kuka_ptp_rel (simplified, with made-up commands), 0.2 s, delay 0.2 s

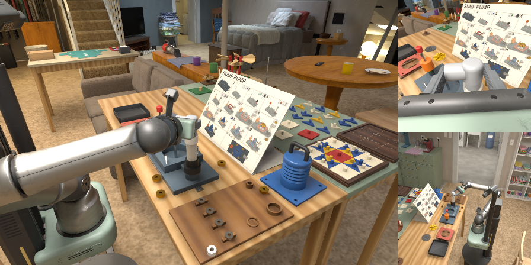R joints 126 58 114 117 13 50 111, 390 -156 222, 68 68 -29, 71 -71 0, 66. Torso joints 294. Base. Camera 105 -766 542, 42 78 -47, 88 -48 -1

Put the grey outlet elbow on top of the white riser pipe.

PTP_REL {A1 0.08, A2 0.91, A3 -0.19, A4 0.44, A5 0.34, A6 -0.38, A7 -0.37}
GRIP(56.0)
